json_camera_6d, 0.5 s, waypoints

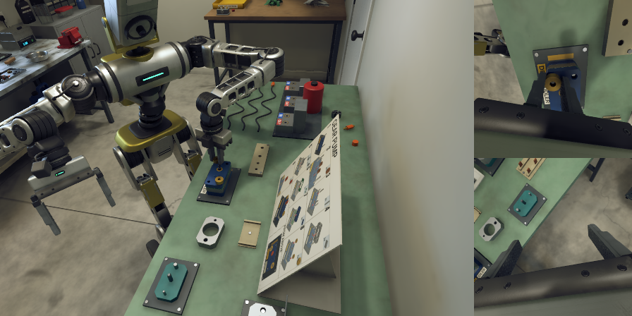R -340 126 649, 34 90 27, -80 43 -43, 110. L -68 2 984, 6 76 65, 84 31 -45, 25. Base. Camera 1558, -6 -76 -65
{"right": {"position": [-0.340, 0.126, 0.649], "rotation": [0.502, 0.073, -0.862, -0.796, 0.429, -0.427], "gripper": 0.110}, "left": {"position": [-0.068, 0.002, 0.984], "rotation": [0.542, -0.568, 0.620, 0.838, 0.312, -0.447], "gripper": 0.025}, "base": [0.000, 0.000, 0.000]}

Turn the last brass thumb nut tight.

{"right": {"position": [-0.340, 0.126, 0.649], "rotation": [0.502, 0.073, -0.862, -0.796, 0.429, -0.427], "gripper": 0.110}, "left": {"position": [-0.068, 0.002, 0.984], "rotation": [0.523, -0.575, 0.629, 0.850, 0.300, -0.433], "gripper": 0.040}, "base": [0.000, 0.000, 0.000]}
